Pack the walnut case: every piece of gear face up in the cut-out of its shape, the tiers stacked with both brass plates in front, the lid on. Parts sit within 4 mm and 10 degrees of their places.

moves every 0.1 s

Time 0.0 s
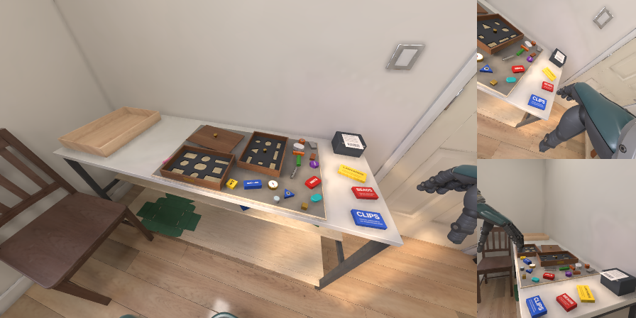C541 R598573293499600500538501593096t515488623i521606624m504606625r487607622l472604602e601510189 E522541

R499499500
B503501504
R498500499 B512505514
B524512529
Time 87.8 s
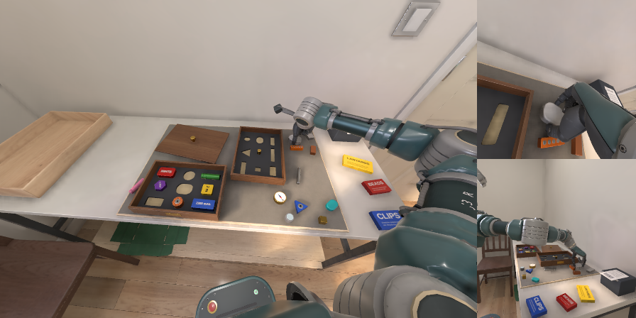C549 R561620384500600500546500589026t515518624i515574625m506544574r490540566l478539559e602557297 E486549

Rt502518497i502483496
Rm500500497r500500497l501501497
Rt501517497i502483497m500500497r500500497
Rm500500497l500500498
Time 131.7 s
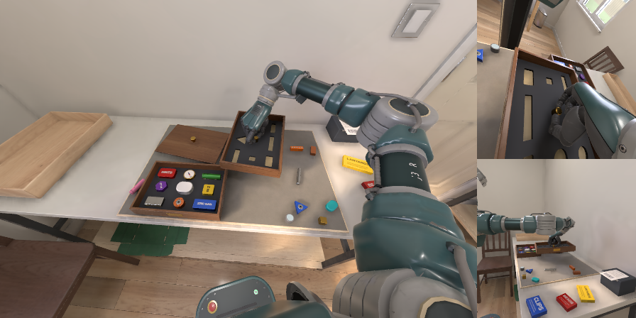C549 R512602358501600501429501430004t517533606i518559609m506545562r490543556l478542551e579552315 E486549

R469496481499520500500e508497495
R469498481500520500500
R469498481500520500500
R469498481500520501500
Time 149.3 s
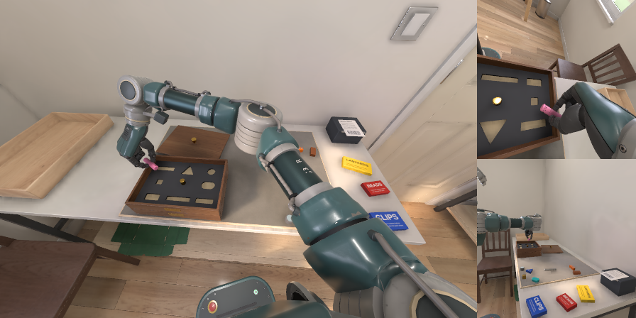C549 R425602333507599513442514420002t515535624i516559625m507545563r490543556l478542551e509557322 E486549

R507499502502484499500e493494497
R507500502502484499500e491496498
R507501502502483499500
R508501503502483498500
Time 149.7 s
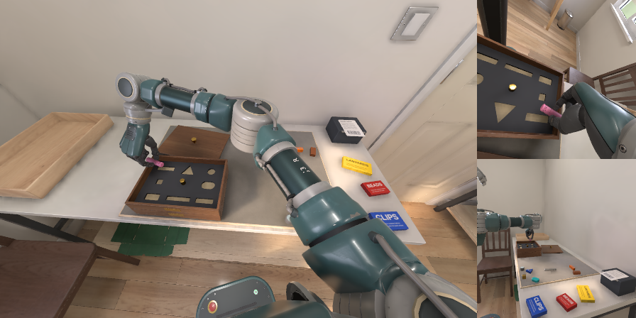C549 R427602334505599516460517410002t515535624i516559625m507545563r490543556l478542551e507555321 E486549

R507503502502484498500
R507504502502484498500
R507507502502485498500
R506510501502487498500
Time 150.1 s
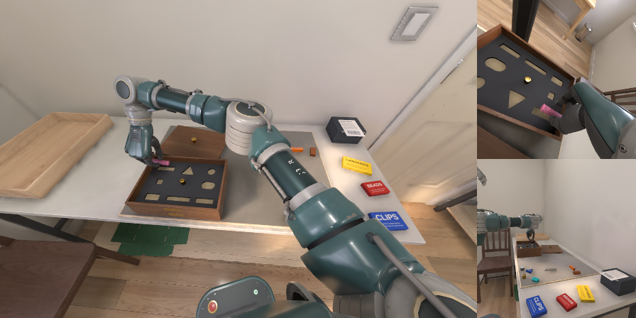C549 R430604336503598520483520404002t515535624i516559625m507545563r490543556l478542551e504555320 E486549

R505512501502491499500
R503512500501495499500
hold
R500503498500499500500
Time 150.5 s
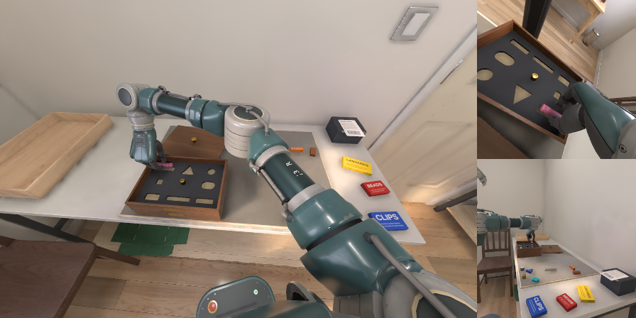C549 R432608337502598522492522403002t515535624i516559625m507545563r490543556l478542551e503557319 E486549

hold
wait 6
R501500500
R501501500501501500500
R501502500
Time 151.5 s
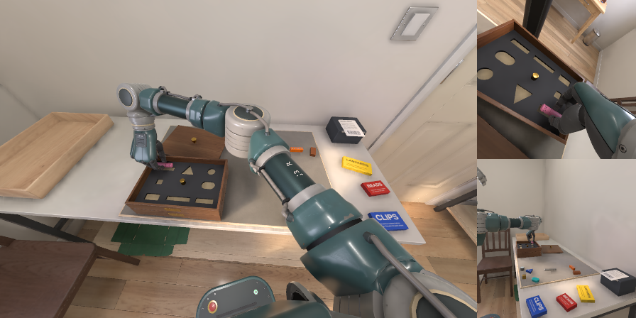C549 R432609337502598522492522403002t515535624i516559625m507545563r490543556l478542551e503558320 E486549

R501502500501501501500
R500503500
R500505499
R499506498
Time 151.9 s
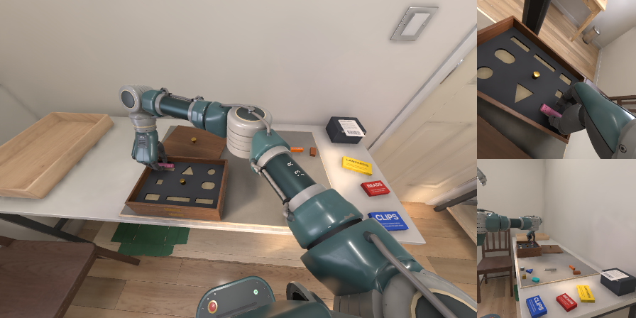C549 R432610337501597523490523403002t515535624i516559625m507545563r490543556l478542551e504559320 E486549

R500505499t501512496i502488496
R500503499t500504499i501496499
Rt500499500i500501500
Rt500499500i500501500
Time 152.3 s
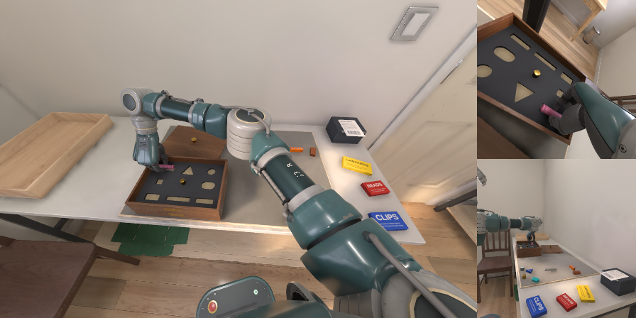C549 R432612337501597523490523403004t515534624i516560625m507545563r490543556l478542551e504559320 E486549

Rt500499500i499502500
Rt500498500i499503500
Rt500494500i499506500m500499502r500499501l500499501
Ri499508500m500501504r500499502l501497503
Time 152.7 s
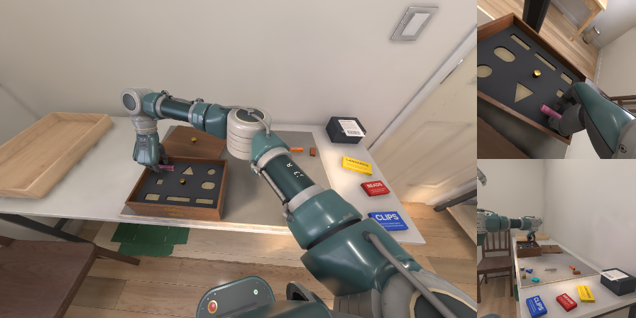C549 R432612337501597523490523403007t515531624i515562625m507545563r490543556l478541551e504559320 E486549

Ri499508501m500500505r500498506l500499504
Ri499508501m500497505r500499504l501499503
Ri500507501m500498505r500498506l501500506
Ri500507501m499499505r500499505
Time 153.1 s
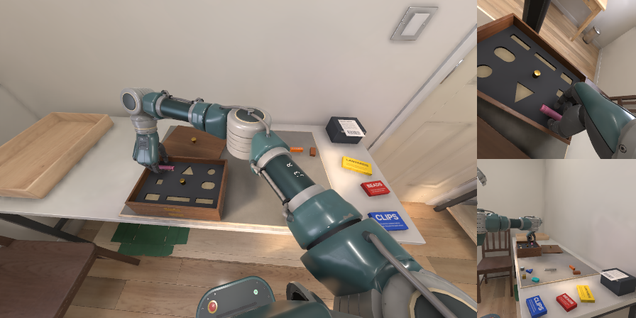C549 R432611337501597523490523403013t515527624i515567625m507543570r490541561l479539555e504559320 E486549

Rm499501504r500499505
Rm500500502r500500502l500500502
Ri499506501m500500502r500500501
R500500499
